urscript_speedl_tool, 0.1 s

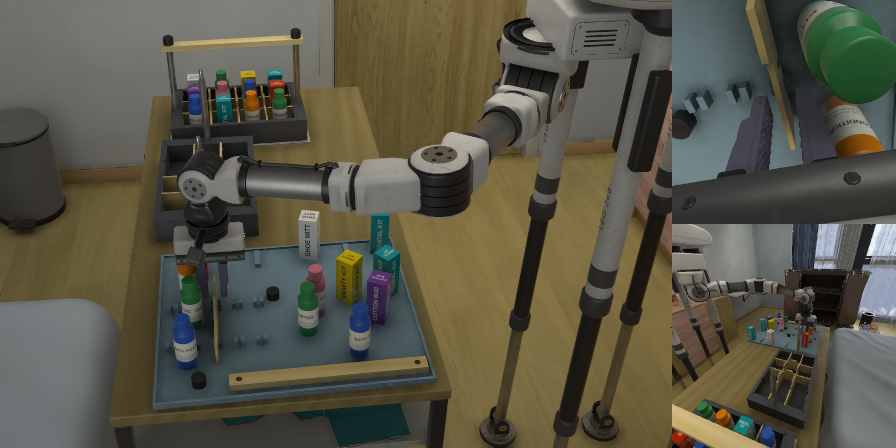R -202 915 1099, 0 100 0, -99 0 -13, 20. Base. Camera 959, 0 58 82, 100 0 0

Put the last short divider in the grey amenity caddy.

speedl(in_tool([0.000, 0.000, 0.000, 0.00, 0.00, 0.00]), a=5)
rq_move(255)
set_base([0.000, 0.000, 0.00])
